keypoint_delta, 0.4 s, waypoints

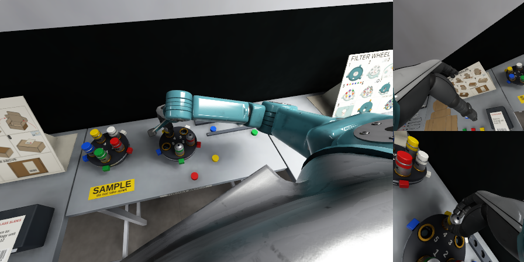R -110 469 359, 0 100 0, -51 0 86, 29, tips 15 24 124, 24 69 126, 5 68 125. L -510 61 90, 0 100 0, 52 0 -86, 96, tips 15 12 123, 21 -106 124, 4 -106 125. Base. Head -31 54. Camera 590, 0 81 59, 100 0 0

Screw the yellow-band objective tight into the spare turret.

R500499499532500535465500467t500495500i500505500m501506500 L500500500 B500500500 E501500
